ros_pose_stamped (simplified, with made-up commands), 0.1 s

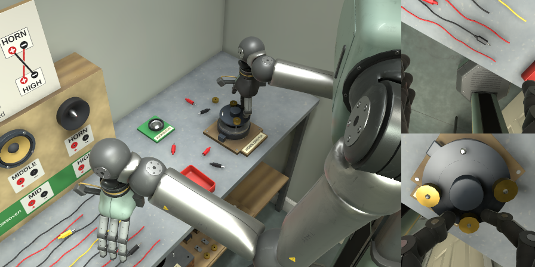R 318 -362 109, -1 0 -100, 33 -95 0, 29, tips 0 -24 144, 23 91 138, 0 23 146, -23 95 135. L 500 194 201, 0 0 -100, 0 -100 0, 126, tips 0 76 145, 23 -74 147, 0 -74 147, -23 -74 147. Base. Camera 226 616 1001, 17 -67 -72, -97 -25 1
right_pose: {position: {x: 0.3182, y: -0.3622, z: 0.1091}, orientation: {x: 0.986, y: 0.166, z: -0.004, w: 0.000}}
right_gripper: {position: 0.0290}
right_thumb: {thumb_x: 0.0000, thumb_y: -0.0240, thumb_z: 0.1445}
right_index: {index_x: 0.0230, index_y: 0.0911, index_z: 0.1378}
right_middle: {middle_x: 0.0000, middle_y: 0.0228, middle_z: 0.1460}
right_ring: {ring_x: -0.0230, ring_y: 0.0954, ring_z: 0.1354}
left_pose: {position: {x: 0.5004, y: 0.1941, z: 0.2010}, orientation: {x: -1.000, y: 0.000, z: 0.001, w: 0.000}}
left_gripper: {position: 0.1261}
left_thumb: {thumb_x: 0.0000, thumb_y: 0.0757, thumb_z: 0.1449}
left_index: {index_x: 0.0230, index_y: -0.0741, index_z: 0.1465}
left_middle: {middle_x: 0.0000, middle_y: -0.0741, middle_z: 0.1465}
left_ring: {ring_x: -0.0230, ring_y: -0.0741, ring_z: 0.1465}
base: {forward: 0.0000, left: 0.0000, turn_left: 0.000}

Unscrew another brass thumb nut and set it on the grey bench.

right_pose: {position: {x: 0.3274, y: -0.3732, z: 0.1092}, orientation: {x: 0.986, y: 0.166, z: -0.003, w: 0.000}}
right_gripper: {position: 0.0302}
right_thumb: {thumb_x: 0.0000, thumb_y: -0.0236, thumb_z: 0.1444}
right_index: {index_x: 0.0230, index_y: 0.1011, index_z: 0.1308}
right_middle: {middle_x: 0.0000, middle_y: 0.0237, middle_z: 0.1470}
right_ring: {ring_x: -0.0230, ring_y: 0.1020, ring_z: 0.1296}
left_pose: {position: {x: 0.5010, y: 0.1940, z: 0.2007}, orientation: {x: -1.000, y: 0.000, z: 0.001, w: 0.000}}
base: {forward: 0.0002, left: -0.0001, turn_left: 0.000}
